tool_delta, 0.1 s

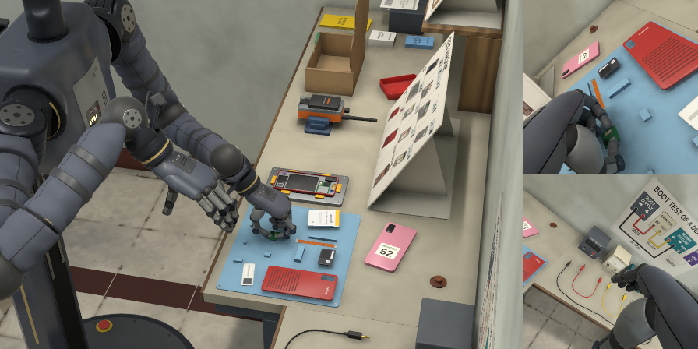R -145 973 1154, 0 100 0, 97 0 -23, 96, tips 15 -12 123, 21 106 124, 4 106 125, -13 107 122, -28 104 102. L -23 1335 1490, 0 100 0, -97 0 25, 9, tips 17 -29 107, 18 -63 109, 6 -43 74, -10 -40 66, -21 -39 60. Base. Camera 1339, -2 61 79, 100 4 0

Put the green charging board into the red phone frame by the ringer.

R500500500 L500500500500500500491t500497497i501503497m500500497r500500497l501500497 B500500500
